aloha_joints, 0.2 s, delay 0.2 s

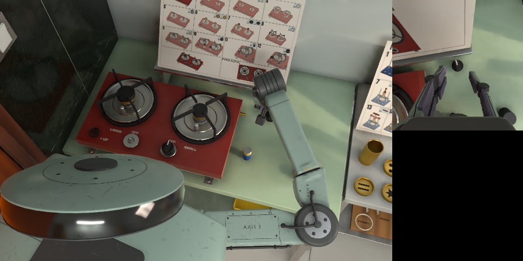R joints 74 92 -77 115 -96 86 -136, 727 -126 853, 34 -1 -94, -4 -100 0, 50. Torso joints 570. Base. Camera 32 -237 1918, 43 24 -87, 41 -91 -5
[1.287, 1.613, -1.339, 2.009, -1.671, 1.510, -2.379, 0.42, 0.570, 0.000, 0.000, 0.000]

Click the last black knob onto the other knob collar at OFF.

[1.298, 1.574, -1.405, 2.033, -1.737, 1.465, -2.367, 0.42, 0.570, 0.000, 0.000, 0.000]
